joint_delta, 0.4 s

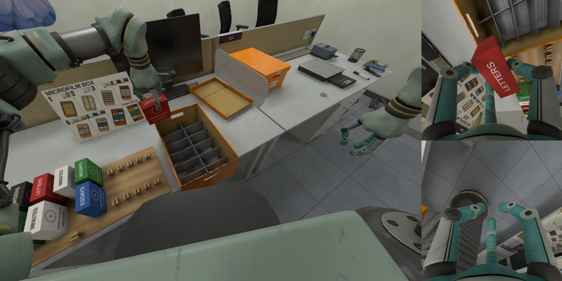R joints 57 100 -54 112 -119 112 -53, 291 -545 230, -2 1 -100, -86 -50 1, 28, tips 0 -22 147, 19 11 147, -19 11 147. L joints 104 22 -97 76 -119 108 -135, 603 128 276, 12 5 -99, -89 -43 -14, 44, tips 0 38 147, 21 -16 144, -19 -16 145. Torso joints 347. Base. Head -10 52. Camera 99 -15 624, 60 -11 -79, -17 -98 0

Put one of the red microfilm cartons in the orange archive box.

R501501500502500500501500t500501500i500500500m500500500 L497440491411513480409485t500483495i494508497m507511495
